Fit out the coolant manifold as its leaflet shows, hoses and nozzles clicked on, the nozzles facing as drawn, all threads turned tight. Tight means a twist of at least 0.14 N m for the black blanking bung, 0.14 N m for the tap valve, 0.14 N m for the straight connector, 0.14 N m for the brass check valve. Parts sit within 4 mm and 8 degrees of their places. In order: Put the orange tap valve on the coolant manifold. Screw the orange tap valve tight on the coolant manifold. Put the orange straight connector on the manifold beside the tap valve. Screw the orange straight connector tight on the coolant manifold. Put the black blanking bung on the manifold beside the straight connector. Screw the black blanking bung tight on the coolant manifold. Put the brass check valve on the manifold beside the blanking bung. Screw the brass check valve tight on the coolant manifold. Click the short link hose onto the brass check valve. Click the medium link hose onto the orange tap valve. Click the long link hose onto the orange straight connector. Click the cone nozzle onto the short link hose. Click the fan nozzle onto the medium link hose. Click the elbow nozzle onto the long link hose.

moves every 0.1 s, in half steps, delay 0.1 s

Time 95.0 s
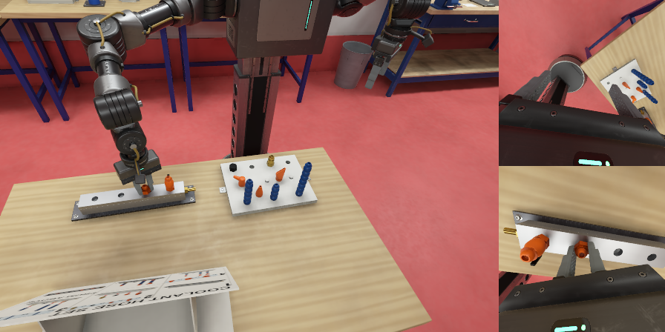C546 R432668381500600500410500457023e409580432 L606600448500600500440500420110e647504489

R501500498500616500500
R501500498500616500500
R501500498500610500500
R500500500500572500500e501504498
R500500500500532500500
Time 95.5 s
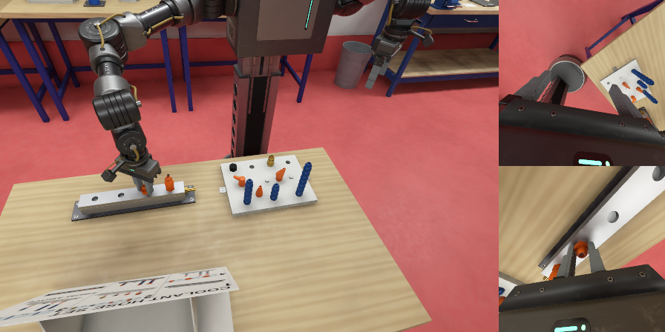C546 R433668381500600500413500550023e409581433 L606600448500600500440500420110e647504489

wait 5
R500502500
hold
hold
R500502500500500500513
hold
hold
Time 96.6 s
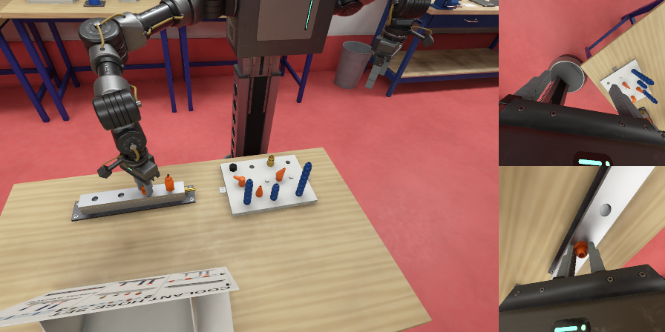C546 R433668381500600500417500555023e409580432 L606600448500600500440500420110e647504489

hold
hold
hold
R500498500500476500500
R500498500500436500500
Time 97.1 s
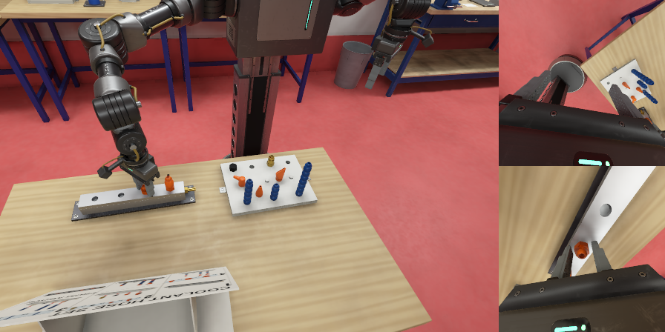C546 R433669381500600500414500551036e409580432 L606600448500600500440500420110e647504489

R500500500500404500500
R500500500500392500500
R500500500500392500500e500484496
R500498500500392500500
R499498502500390500500
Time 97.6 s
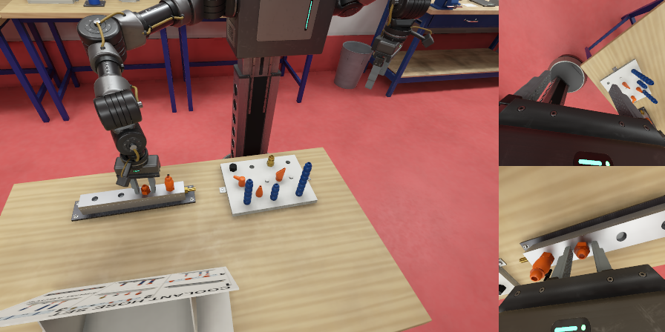C546 R432669381500600500406500465036e409578432 L606600448500600500440500420110e647505490

R502498501500390500500
R500500500500390500500
R500500500500390500500
R500500500500390500500e503482497
R502500501500390500500
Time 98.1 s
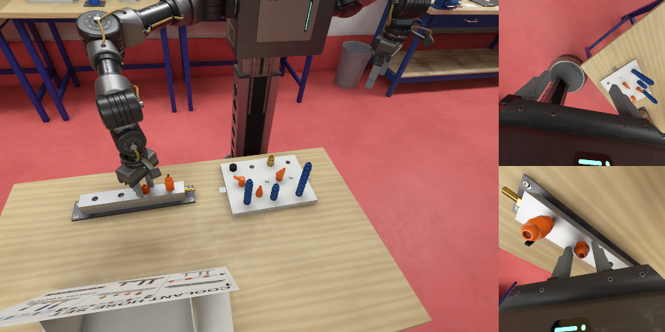C546 R432669381500600500475500403036e410575431 L606600448500600500440500420110e647504489

R500500500500392500500
R500502500500390500500
R500498500500390500500
R500498500500390500500
R500500500498388499500
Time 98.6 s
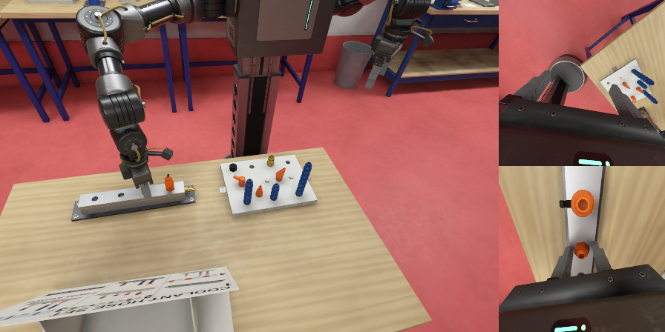C546 R433669381500600501564500423036e411573430 L606600448500600500440500420110e647504489

R500500500498390499500e501482498
R499500502500392500500
R500498500500392500500
R500498500500390500500
R500500500500390500500
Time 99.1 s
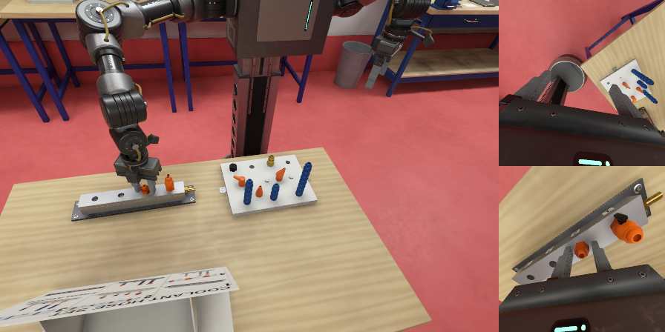C546 R432669381500600500600500507036e411569429 L606600448500600500440500420110e647504489

R500500500500414500464
R502500501500452500500
hold
hold
hold
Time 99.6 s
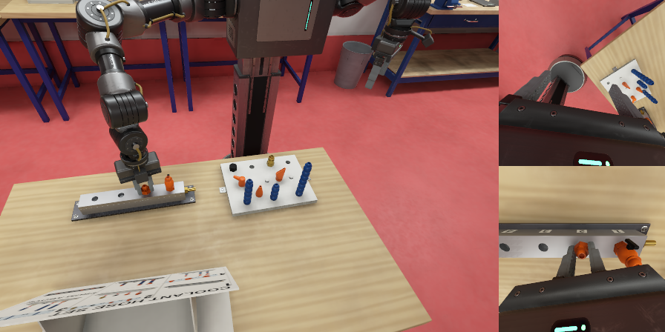C546 R432669381500600500589500546023e412568429 L606600448500600500440500420110e647504489

hold
R500498500500524500500
R500498500500564500500
R500500500500596500500e497508501
R500500500500606500500
R500500500500610500500
